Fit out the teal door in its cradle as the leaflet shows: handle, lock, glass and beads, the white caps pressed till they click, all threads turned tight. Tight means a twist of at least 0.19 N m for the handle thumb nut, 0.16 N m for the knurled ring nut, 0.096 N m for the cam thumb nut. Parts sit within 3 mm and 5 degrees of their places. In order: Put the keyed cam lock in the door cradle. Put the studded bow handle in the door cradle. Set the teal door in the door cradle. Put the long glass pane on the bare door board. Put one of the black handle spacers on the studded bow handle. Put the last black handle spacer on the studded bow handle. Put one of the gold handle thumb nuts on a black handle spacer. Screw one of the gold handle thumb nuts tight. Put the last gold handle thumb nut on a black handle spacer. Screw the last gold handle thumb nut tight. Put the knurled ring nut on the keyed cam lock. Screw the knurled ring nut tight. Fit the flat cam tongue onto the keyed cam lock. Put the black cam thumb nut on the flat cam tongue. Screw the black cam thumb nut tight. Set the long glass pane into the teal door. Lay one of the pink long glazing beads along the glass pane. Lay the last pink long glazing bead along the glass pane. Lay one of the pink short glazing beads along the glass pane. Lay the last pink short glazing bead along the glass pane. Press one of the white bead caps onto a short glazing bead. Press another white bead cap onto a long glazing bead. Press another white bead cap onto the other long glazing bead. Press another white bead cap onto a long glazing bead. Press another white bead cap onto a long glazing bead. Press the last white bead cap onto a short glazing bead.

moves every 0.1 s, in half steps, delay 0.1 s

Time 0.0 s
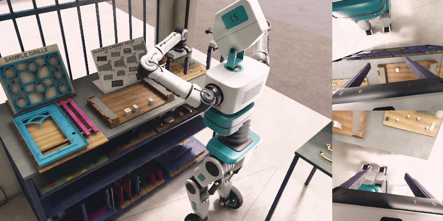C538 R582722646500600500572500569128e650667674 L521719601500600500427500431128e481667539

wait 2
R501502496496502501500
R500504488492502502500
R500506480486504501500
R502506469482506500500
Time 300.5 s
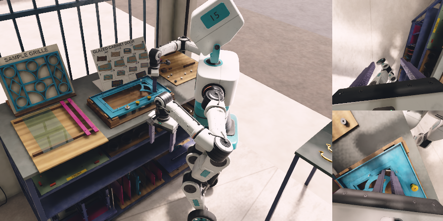C538 R487771643500600500505500400020e533712702 L501745487500600500413500550095e557704445

hold
R502500498
R504500497
hold
hold
R502500500500500500494
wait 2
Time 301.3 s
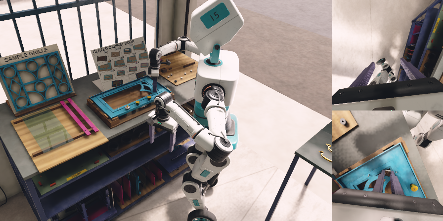C538 R487771643500600500505500400020e533712702 L501745487500600500413500550095e557704445

hold
hold
hold
R500502500500500500496
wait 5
R500500502
R500498502
R500496502
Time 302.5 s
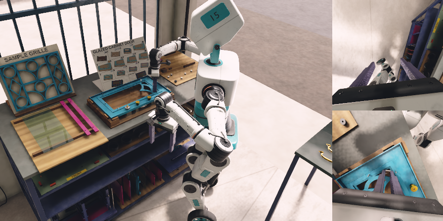C538 R488771643500600500505500400017e533712702 L501745487500600500413500550095e557704445

R500496500
R500494500
R498494500
R498494500
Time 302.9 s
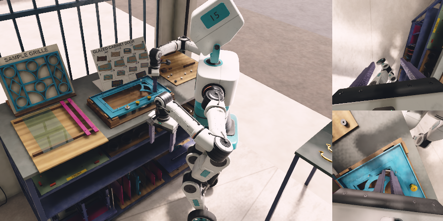C538 R488771643500600500505500400017e533711702 L501745487500600500413500550095e557704445

R500494500
hold
hold
hold
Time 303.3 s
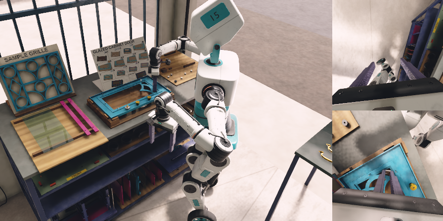C538 R488769643500600500505500400017e533711702 L501745487500600500413500550095e557704445

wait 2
R504492499e502488500 Le504486497
R508486498
R510484498
R512484498
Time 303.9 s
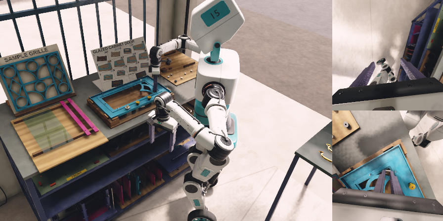C538 R489768643500600500505500400017e533709703 L501745487500600500413500550095e558702445

R510480498
R510482500
R510482500
R510482498
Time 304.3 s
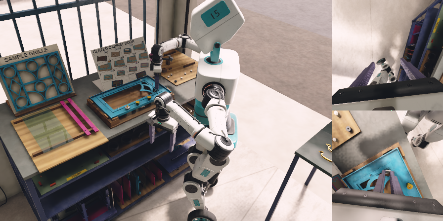C538 R491764643500600500505500400017e534708703 L501745487500600500413500550095e558702445

R510482498
R510482498
R510482498
R508482498
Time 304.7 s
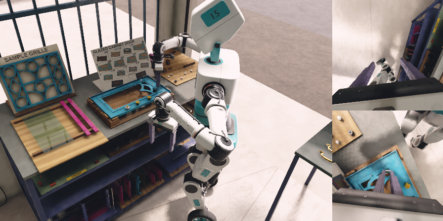C538 R493760642500600500505500400017e534706704 L501745487500600500413500550095e558702445

R508482498
R508484498
hold
R502498502
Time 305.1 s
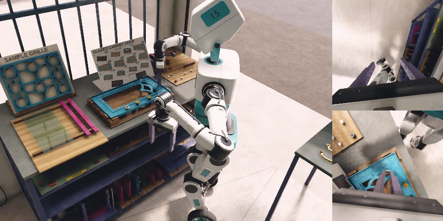C538 R495756642500600500505500400017e535705704 L501745487500600500413500550095e558702445

hold
R500500500
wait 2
R510490510
R523482522
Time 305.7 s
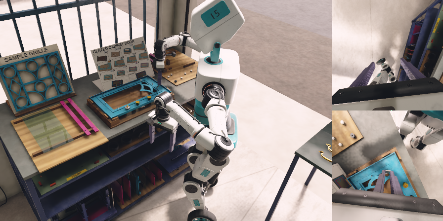C538 R495756642500600500505500400017e535705704 L501745487500600500413500550095e558702445

R528480527
R528480529500502500500
R523484534502506502500
R520490541505508503500
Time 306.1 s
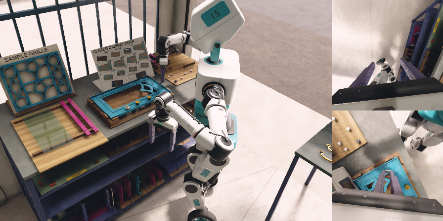C538 R500752648499600500504500400017e541703708 L501745487500600500413500550095e558702445

R514496548507512507500
R511500557510518510500
R511504567511522512500
R513504575513524514500
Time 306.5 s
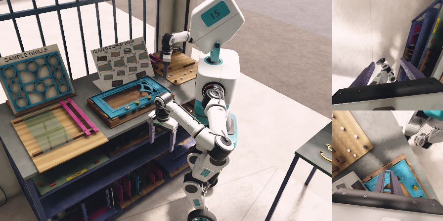C538 R504751658494600505495505400017e551702713 L501745487500600500413500550095e558702445

R515502583513526516500
R515502587513528516500
R516502589515528515500
R516502591516528517500
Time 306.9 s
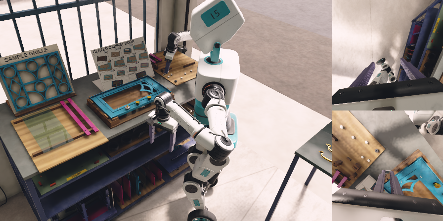C538 R507751676485597516474512404017e568702718 L501745487500600500413500550095e558702445

R518502590516530517500
R518502590516530517500
R518502590516528517500
R518502588514528518500
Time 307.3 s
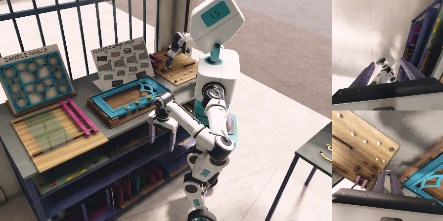C538 R510752696478592532452518414017e585700719 L501745487500600500413500550095e558702445

R520502588513528516500
R520500590515528515500e555496491
R520502590516528517500e551500488
R520504590516528517500
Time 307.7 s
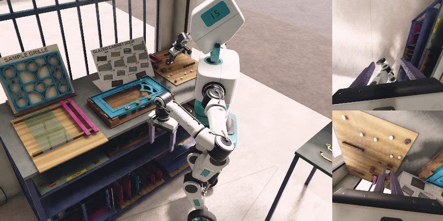C538 R514753715475585546433519428017e599698717 L501745487500600500413500550095e558702445

R522508587514528518500
R525514585513528516500
R526518580513526516500
R525520575513522514500
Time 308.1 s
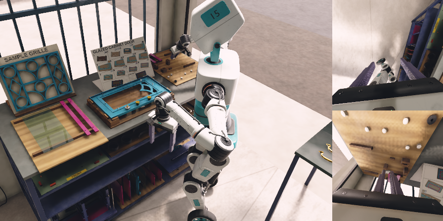C538 R519754735476577560417516447017e608697714 L501745487500600500413500550095e558702445

R527524572511522514500
R529528572511522512500
R528530570511520512500e504504497
R528532568511520512500e500506500
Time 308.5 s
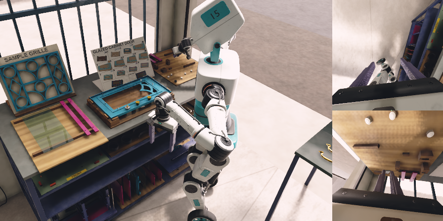C538 R525760751480569570408511463017e611695712 L501745487500600500413500550095e558702445

R527532566511520512500e496504503
R527532562510518510500e491504504
R523530555508516511500 Le502498500
R521528545508514509500
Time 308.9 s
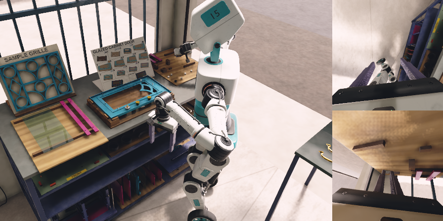C538 R531767766485561577403504477017e610696713 L501745487500600500413500550095e558702445

R515528532505510505500
R508532519503506504500
R504530509
R500526502
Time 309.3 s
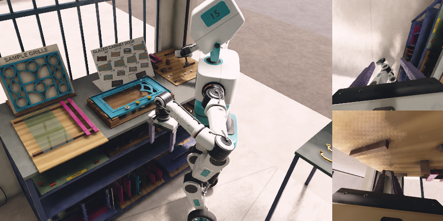C538 R534774773488558581401500485017e607697714 L501745487500600500413500550095e558702445

R500516498
hold
R502500500
hold
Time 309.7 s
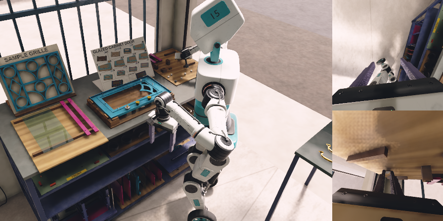C538 R534777774488557581401500486017e605697715 L501745487500600500413500550095e558702445

hold
hold
R498502500
R496504501
R496506501
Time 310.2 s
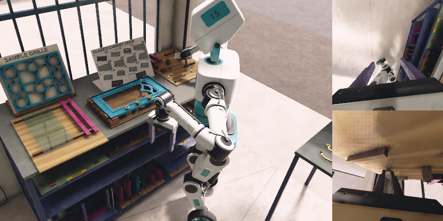C538 R534778774488558581401500486017e605697715 L501745487500600500413500550095e558702445

R500506500
R500506500
R500508500
R500506500
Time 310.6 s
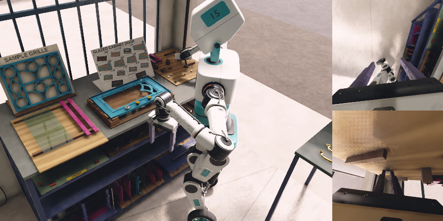C538 R534779774488558581401500486017e604698715 L501745487500600500413500550095e558702445

R500504500
hold
hold
R500500500500500500515
hold
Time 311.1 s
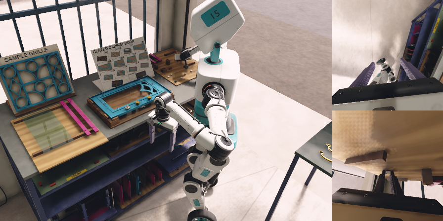C538 R534780774488557581401500486017e603698716 L501745487500600500413500550095e558702445

hold
hold
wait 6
R500494500
R500488500498500500500
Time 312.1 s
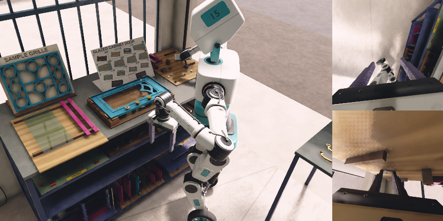C538 R534780774488557581401500486032e603698715 L501745487500600500413500550095e558702445

R500490502489500498500e515498495
R501494504479502498500e519502494
R499498504471502498500
R501502506467502496500
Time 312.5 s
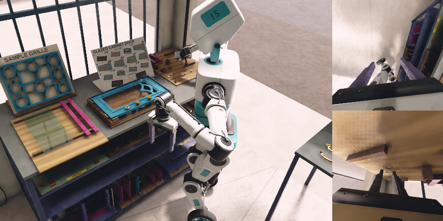C538 R534778774489564576401500486032e606698715 L501745487500600500413500550095e558702445

R499504504465502497500
R499502504463504497500
R499502504460504496500
R499504504462502495500
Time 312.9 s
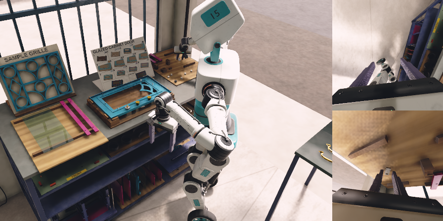C538 R534778775493582557401499489032e606698715 L501745487500600500413500550095e558702445

R499504504462502495500
R501502504463504497500
R499500504463504497500
R499498506462502495500
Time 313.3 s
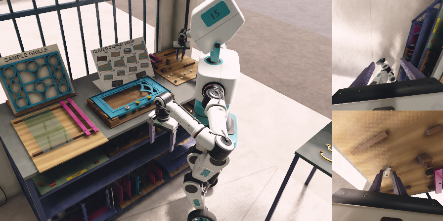C538 R534779777496595532400499491032e599699717 L501745487500600500413500550095e558702445

R499500504467502496500
R499500504473502497500
R501498504481502498500
R500500502487502498500
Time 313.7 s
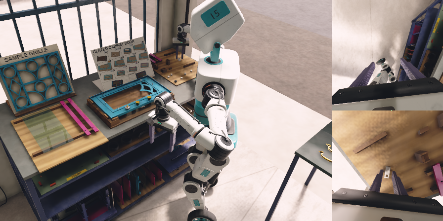C538 R534778777499600506400500493032e585702719 L501745487500600500413500550095e558702445

R500500502494500499500
hold
hold
hold
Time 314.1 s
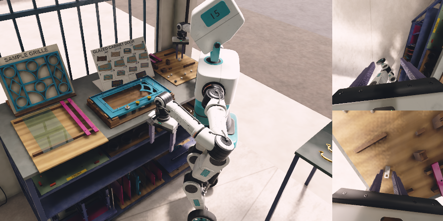C538 R533778778500600500400500493032e580703719 L501745487500600500413500550095e558702445

hold
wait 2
R502516500
R504528497500500498480
R502520498
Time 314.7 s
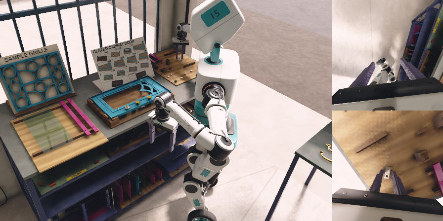C538 R534781778500600500400500493032e580703719 L501745487500600500413500550095e558702445

hold
R500500500
hold
hold
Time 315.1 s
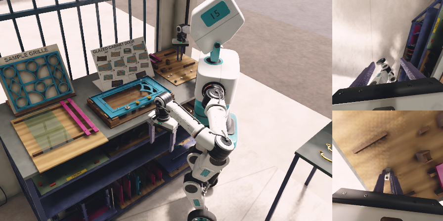C538 R534782777501600500400501493017e579704719 L501745487500600500413500550095e558702445

hold
R500500500500500500494
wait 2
R501476494
R499450486500498500500
R500424469500496500500
R498414451498492500500
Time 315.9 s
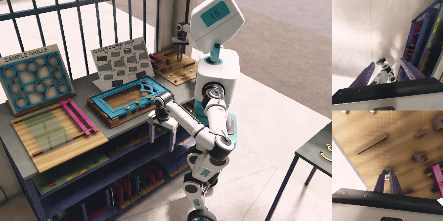C538 R534777776501600500400501493017e582702719 L501745487500600500413500550095e558702445

R498420429498490500500
R500438406498490500500
R500464388498490500500e561498490
R498488378496490499500e553502489
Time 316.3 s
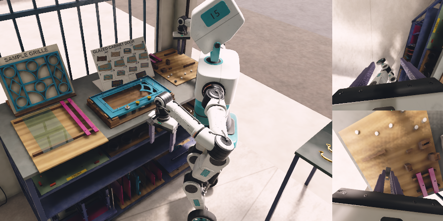C538 R534760761500600501401500486017e595699718 L501745487500600500413500550095e558702445

R497500374496490499500e545504489
R497502372496490499500
R499502372496490499500
R499502374496490499500
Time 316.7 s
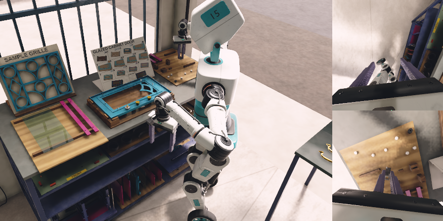C538 R533758735500600501402500479017e605700715 L501745487500600500413500550095e558702445

R495502374496490499500
R489502374498490498500
R483502375498490500500
R479502376496490499500
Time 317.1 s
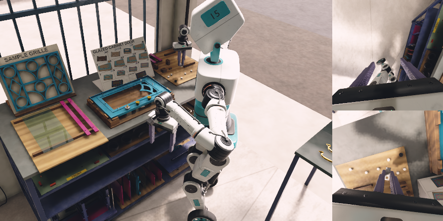C538 R532758708500600502404501471017e606699714 L501745487500600500413500550095e558702445

R471500377496490499500
R463500379496490499500
R456502380498490500500
R452502383498490500500e366502504 Le500500498
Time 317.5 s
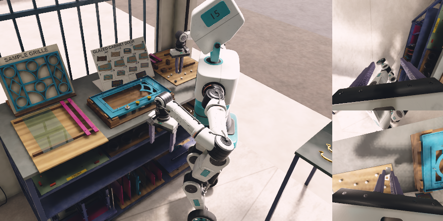C538 R526758682500600501407501464017e591700718 L501745487500600500413500550095e558702445

R449502386498490500500e360498491
R447500388498490500500e356496476 Le502498498
R445500389498490498500e358500461
R440500392498492500500e365496446
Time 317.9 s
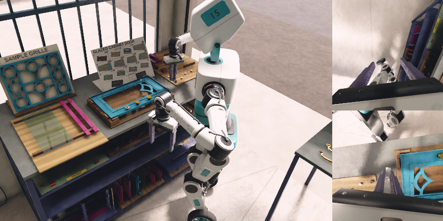C538 R516759657500600501410501457017e560700716 L501745487500600500413500550095e558702445

R432500395498492500500
R427500400498490502500
R424500405498490502500
R418500408498490502500
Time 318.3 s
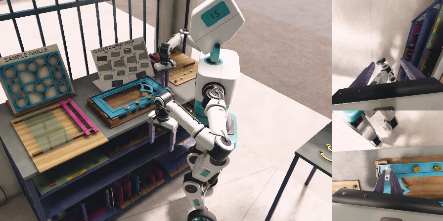C538 R501759634501600501413501451017e531699702 L501745487500600500413500550095e558702445

R413502411498490500500
R409502414498490502500
R408500416498490502500e445494409
R408500418498490502500e452492404
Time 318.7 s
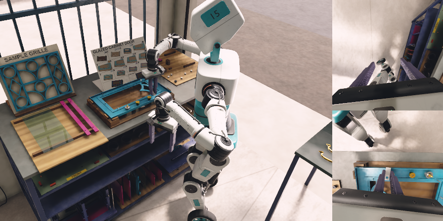C538 R483759614502600500417502445017e514700682 L501745487500600500413500550095e558702445

R406500419498490502500e459494396
R408502418499490504500e465494389
R416500427499492504500e477494394
R429500439499492504500e487492405
